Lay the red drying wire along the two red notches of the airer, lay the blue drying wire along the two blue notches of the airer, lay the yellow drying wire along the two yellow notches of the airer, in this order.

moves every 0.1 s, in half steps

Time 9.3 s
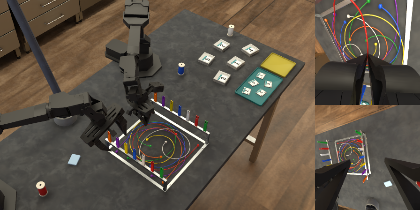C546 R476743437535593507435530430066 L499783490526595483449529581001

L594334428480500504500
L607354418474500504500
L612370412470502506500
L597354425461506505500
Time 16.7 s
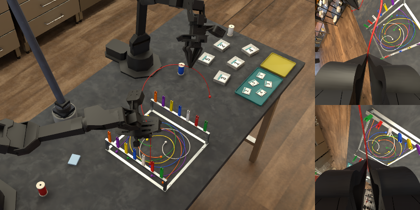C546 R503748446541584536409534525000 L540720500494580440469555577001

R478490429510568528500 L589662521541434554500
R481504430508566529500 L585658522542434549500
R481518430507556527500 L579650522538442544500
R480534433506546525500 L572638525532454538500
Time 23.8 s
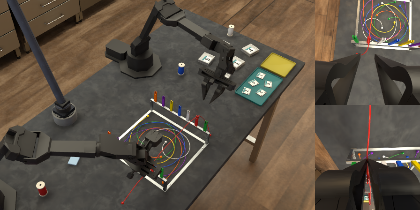C546 R499782434520594527420500560000 L558766506471590467423500564027

R484462472492506501500
R485460473492506501500
R485462473492506501500
R485462475494506500500
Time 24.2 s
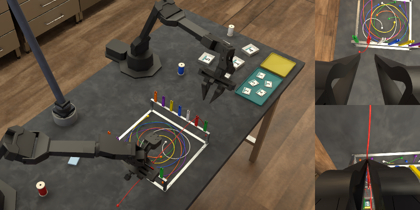C546 R497782431516596523421499561000 L558766506471590466423500564027

R489460479495506497500
R492460482
R496460487498504494500
hold
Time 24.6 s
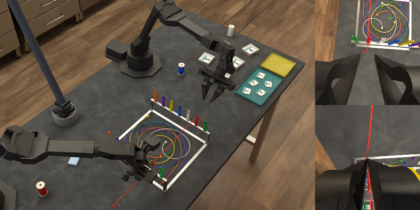C546 R495783429514597520422498563000 L558766506471590466423500564027

hold
hold
R504460492499502492500
hold
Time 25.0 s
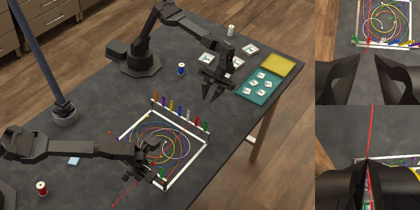C546 R495783429513597520422498563000 L559766506472590466423500564027

hold
hold
R504460494
hold
R504460494499502492510
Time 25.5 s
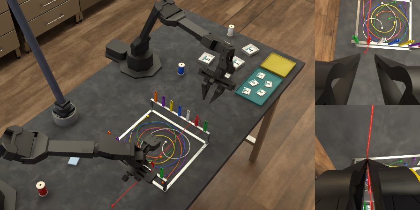C546 R494783429513597520422498563000 L559766506472590466423500564027

R504460494499502492509
hold
hold
R505460496501502491515
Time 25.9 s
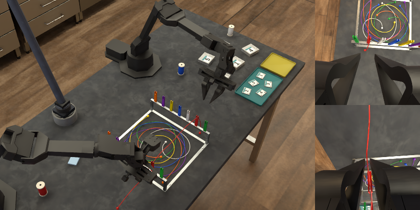C546 R494783429513597519422498563009 L559766506472590466423500564027

hold
hold
hold
R506456494501502489504
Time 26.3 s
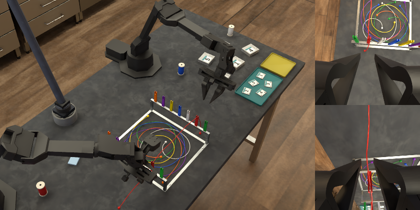C546 R494783429513597519422498563024 L559766506472590466423500564027

R508446491
R509426489504502486500
R505392490508500480500
R503360489515500476500
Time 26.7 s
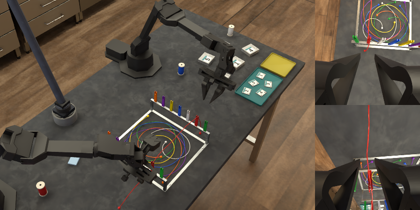C546 R494780428513597521422497563028 L559766506472590466423500564027

R498348488516500473500
R496358487515500476500
R497390491
R498418494
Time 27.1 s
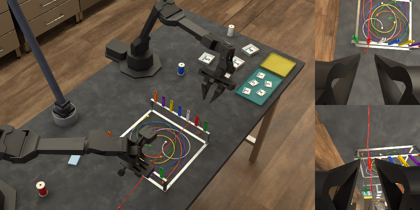C546 R493765426520594528422498563028 L559766506472590466423500564027

hold
R502448499
hold
hold
R466442530503526495509 L463466496494492496500
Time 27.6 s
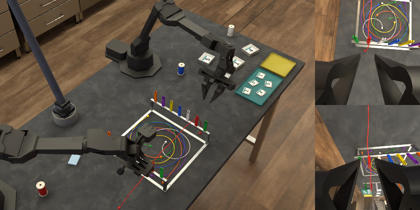C546 R493764426520594529422498563028 L559766506472590466423500564027

R429432560504550499519 L417472492497484499497
R394420586505570503500 L361474488503474501500
R380418601507574502515 L321474482503470503497
R376418596509576501500 L304474481503468503500
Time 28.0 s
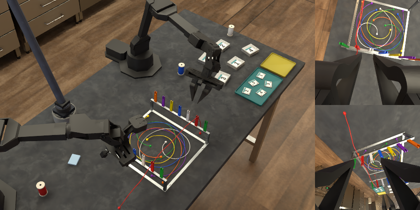C546 R481757436524594523449492585056 L543766505474590466415495553022

R379420585509578501510 L305474483503466503500
R377424579509578501500 L309476484503464503500
R382432576509574501500 L311478483501464504496
R409446556506552500500 L319484483499466504500
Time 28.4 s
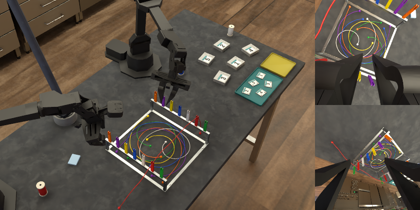C546 R464749448528595516487487598066 L516766502477591466407490536018

R443460530503530497500 L329496481499468504500
R473472509 L358528474499474504500
L392562467501482502500
R493480498 L426594455499488503500
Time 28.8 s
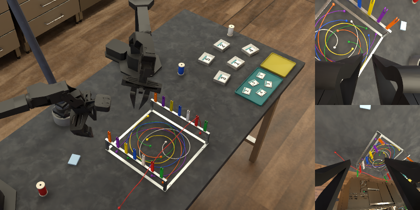C546 R455746453530595512506486599066 L488770498480591465403486518018

L449620450501490502500
L463620447499494503500
L470610447496496501500
L477588455
